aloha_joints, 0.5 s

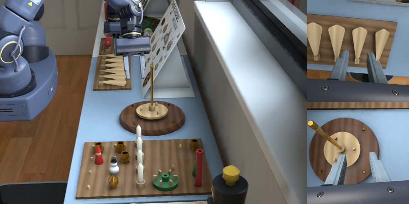R joints -44 52 -22 95 -34 64 134, 457 -112 145, 5 -55 -83, -100 -9 0, 38. L joints -17 28 -14 118 -22 38 22, 393 186 124, 0 0 -100, 0 -100 0, 30. Torso joints 505. Base. Camera 443 -1518 743, 5 90 -44, 100 -6 -1
[-0.302, 0.492, -0.247, 2.057, -0.381, 0.671, 0.390, 0.27, -0.775, 0.914, -0.388, 1.661, -0.601, 1.111, 2.346, 0.35, 0.505, 0.000, 0.000, 0.000]

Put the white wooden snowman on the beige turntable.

[-0.302, 0.493, -0.247, 2.057, -0.382, 0.670, 0.390, 0.27, -0.677, 0.653, -0.526, 2.067, -0.753, 0.801, 2.300, 0.35, 0.505, 0.000, 0.000, 0.000]
